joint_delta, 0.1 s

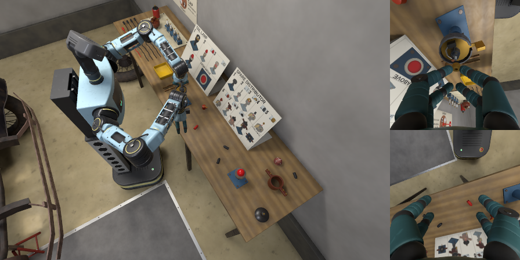R joints 125 53 -114 114 111 -86 -34, 423 -201 221, 0 0 -100, 0 100 0, 84, tips 19 -50 131, 19 50 131, -19 50 131, -19 -50 131. L joints 110 19 -109 91 98 -101 64, 474 127 185, 2 43 -90, -100 5 0, 11, tips 18 15 131, 19 -12 130, -19 -10 129, -19 9 129. Torso joints 727. Base. Camera 382 -799 1219, 10 48 -87, 98 -19 0

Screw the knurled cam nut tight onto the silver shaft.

R500500500500500500500501t500500500i500500500m500500500r500500500 L497497496505492505503489t500497499i500504498m500500500r500500500
